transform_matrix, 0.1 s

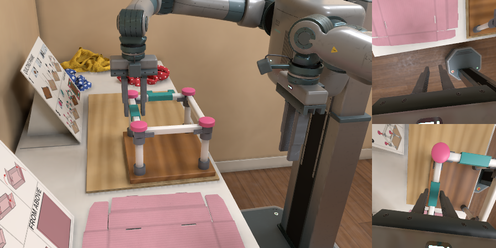R 620 83 169, 0 0 -100, -100 1 0, 37. L 313 450 221, 0 0 -100, -2 -100 0, 31. Base. Camera 714 1100 640, -21 -87 -45, -97 22 4
right matrix: -0.009 -1.000 0.001 0.620 -1.000 0.009 -0.004 0.083 0.004 -0.001 -1.000 0.169; gripper: 0.037
left matrix: 1.000 -0.019 0.003 0.313 -0.019 -1.000 -0.001 0.450 0.003 0.000 -1.000 0.221; gripper: 0.031
base: 0.000 0.000 0.000

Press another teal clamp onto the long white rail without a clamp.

right matrix: -0.009 -1.000 0.001 0.620 -1.000 0.009 -0.004 0.080 0.004 -0.001 -1.000 0.195
left matrix: 1.000 -0.019 0.003 0.313 -0.019 -1.000 -0.001 0.450 0.003 0.001 -1.000 0.221
